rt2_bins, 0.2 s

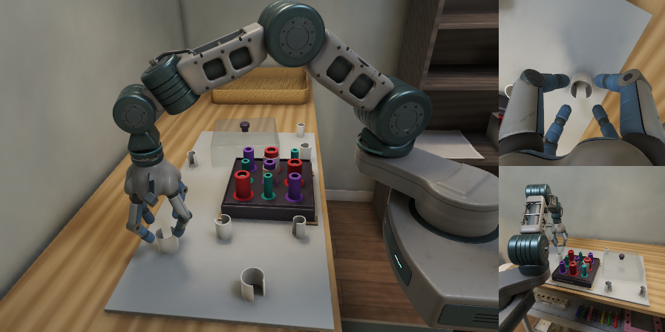R 637 23 83, 0 0 -100, 91 -41 0, 62, tips 0 -40 157, 40 0 157, 0 41 157, -41 0 158. Base. Camera 370 536 552, 12 -84 -52, -99 -12 -4

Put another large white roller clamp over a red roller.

0 128 128 117 128 128 128 172 128 132 128 125 128 128 128 124 128 133 128 129 128 128 128
